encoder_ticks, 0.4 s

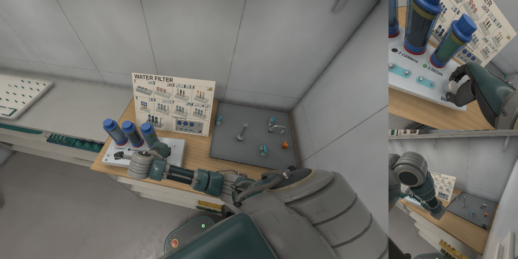R joints 15 10 -50 105 -21 -106 83, 442 -25 84, 1 -1 -100, 76 -65 1, 30, tips 15 24 124, 24 68 125, 6 70 125, -10 42 56, -22 42 51. Torso joints 828. Base. Head -27 56. Camera 117 -34 738, 50 -25 -83, -45 -89 0
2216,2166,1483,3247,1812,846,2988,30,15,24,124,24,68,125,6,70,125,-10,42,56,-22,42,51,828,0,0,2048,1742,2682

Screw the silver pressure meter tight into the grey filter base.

2218,2167,1481,3250,1814,846,2981,32,15,23,124,24,69,125,6,71,125,-11,43,56,-21,41,51,828,0,0,2048,1743,2682
